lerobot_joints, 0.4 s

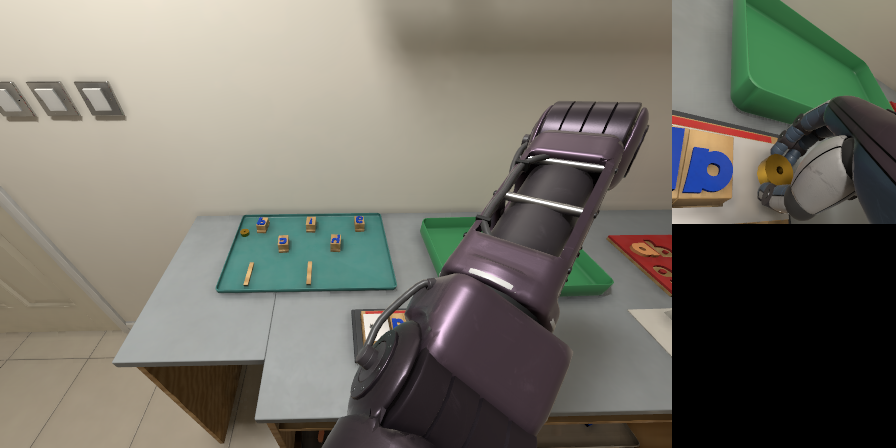R joints 23 115 -126 127 156 56 9, -3 -514 55, 4 -5 -100, 3 -100 5, 23, tips 13 22 104, 19 57 105, 5 58 105, -8 36 47, -18 35 43. Torso joints 680. Base. Head -59 40. Camera 92 -76 611, 40 -65 -65, -86 -52 0
{"j1.pos": 22.6, "j2.pos": 114.7, "j3.pos": -125.9, "j4.pos": 126.8, "j5.pos": 156.0, "j6.pos": 56.4, "j7.pos": 9.5, "grip.pos": 28, "thumb_x.pos": 13.2, "thumb_y.pos": 22.2, "thumb_z.pos": 104.0, "index_x.pos": 19.1, "index_y.pos": 57.4, "index_z.pos": 104.9, "middle_x.pos": 4.8, "middle_y.pos": 57.9, "middle_z.pos": 104.7, "ring_x.pos": -8.5, "ring_y.pos": 36.1, "ring_z.pos": 47.2, "little_x.pos": -18.1, "little_y.pos": 34.7, "little_z.pos": 43.0, "t1.pos": 680.3, "forward.pos": 0.0, "left.pos": 0.0, "turn_left.pos": 0.0, "pan.pos": -58.9, "tilt.pos": 40.1}

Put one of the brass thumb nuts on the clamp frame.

{"j1.pos": 17.9, "j2.pos": 115.4, "j3.pos": -127.5, "j4.pos": 117.7, "j5.pos": 124.0, "j6.pos": 47.6, "j7.pos": 12.6, "grip.pos": 32, "thumb_x.pos": 13.0, "thumb_y.pos": 21.2, "thumb_z.pos": 103.7, "index_x.pos": 18.6, "index_y.pos": 58.7, "index_z.pos": 104.9, "middle_x.pos": 4.8, "middle_y.pos": 60.2, "middle_z.pos": 104.6, "ring_x.pos": -8.7, "ring_y.pos": 35.5, "ring_z.pos": 46.9, "little_x.pos": -17.6, "little_y.pos": 33.9, "little_z.pos": 43.6, "t1.pos": 679.9, "forward.pos": 0.1, "left.pos": 0.0, "turn_left.pos": 0.0, "pan.pos": -58.9, "tilt.pos": 40.1}
